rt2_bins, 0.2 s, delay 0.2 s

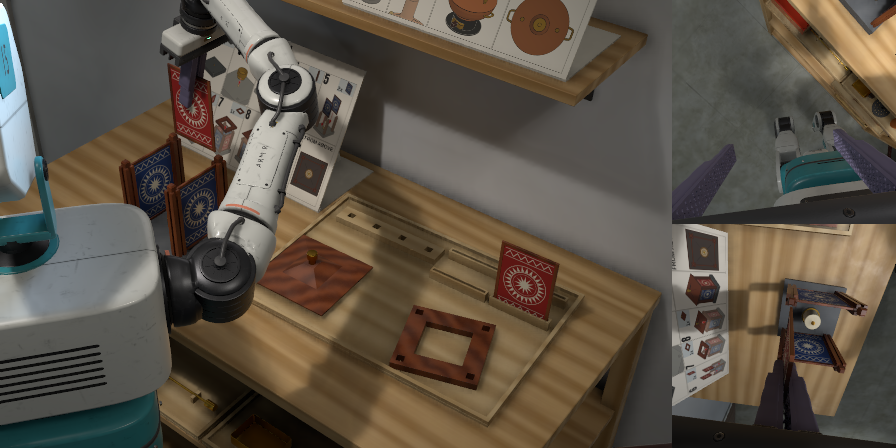R 635 -272 1108, 21 16 -96, -60 80 0, 3. L 284 112 1211, 0 0 -100, 0 -100 0, 128. Base. Camera -885 -145 1991, 76 -21 -61, -25 -97 1

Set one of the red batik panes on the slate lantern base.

0 128 128 121 128 128 128 255 128 128 128 128 128 128 0 128 128 128
